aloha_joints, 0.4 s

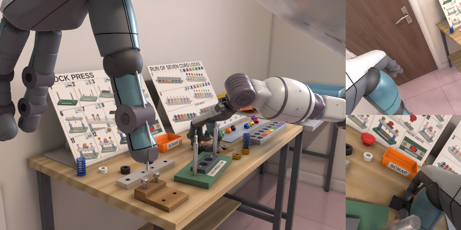R joints 88 58 -50 112 41 -85 61, 778 -331 6, 0 0 -100, 95 -31 0, 12, tips 25 35 133, 26 80 135, 9 55 84. L joints 133 85 -64 123 86 -88 37, 598 428 306, 0 0 -100, -100 0 0, 119, tips 22 14 152, 30 -130 154, 6 -130 154. Torso joints 268. Base. Camera 396 625 387, 45 -86 -24, -88 -47 2
[2.322, 1.486, -1.111, 2.139, 1.495, -1.533, 0.645, 1.00, 0.022, 0.014, 0.152, 0.030, -0.130, 0.154, 0.006, -0.130, 0.154, 1.540, 1.004, -0.868, 1.959, 0.719, -1.491, 1.065, 0.10, 0.025, 0.035, 0.133, 0.026, 0.080, 0.135, 0.009, 0.055, 0.084, 0.268, 0.000, 0.000, 0.000]

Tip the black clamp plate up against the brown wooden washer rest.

[2.322, 1.485, -1.110, 2.140, 1.495, -1.534, 0.646, 1.00, 0.022, 0.014, 0.152, 0.030, -0.130, 0.154, 0.006, -0.130, 0.154, 1.563, 1.039, -0.835, 1.936, 0.811, -1.429, 0.914, 0.00, 0.025, 0.040, 0.131, 0.027, 0.074, 0.133, 0.009, 0.056, 0.080, 0.268, 0.000, 0.000, 0.000]
